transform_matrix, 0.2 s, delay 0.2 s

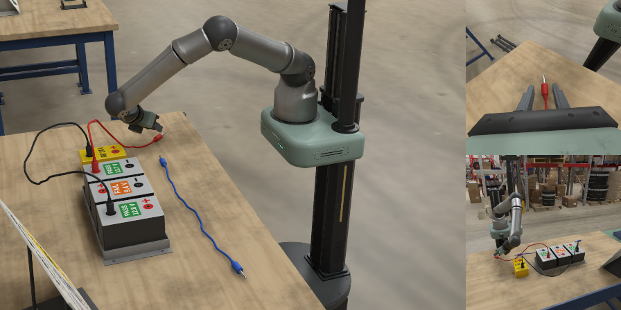R 508 -70 907, -57 -52 -64, -68 73 1, 36. Base. Camera 939 1844 1824, -31 -83 -46, -94 34 0
matrix: -0.468 -0.678 -0.566 0.508 -0.438 0.735 -0.518 -0.070 0.767 0.006 -0.641 0.907; gripper: 0.036
base: 0.000 0.000 0.000

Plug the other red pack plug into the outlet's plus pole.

matrix: -0.470 -0.677 -0.566 0.504 -0.438 0.736 -0.517 -0.072 0.767 0.005 -0.642 0.898; gripper: 0.030
